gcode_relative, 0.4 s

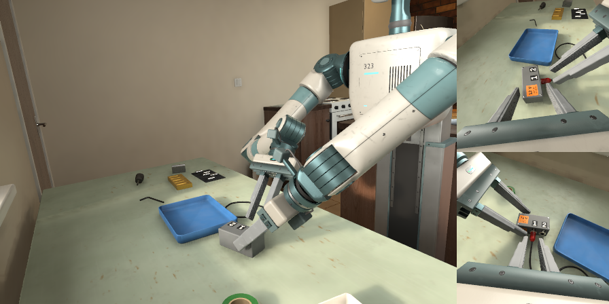R 676 -49 47, 67 13 -73, 20 -98 0, 28. L 738 -1 38, 13 -70 -70, -98 -19 0, 72. Camera 1128 466 380, -58 -78 -23, -79 61 -8

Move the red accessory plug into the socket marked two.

T1 G91 G1 X11.2 Y2.1 Z-13.1
T2 G91 G1 X0.3 Y0.4 Z-0.2 A0.3 B-0.3 C-0.1 S24.3
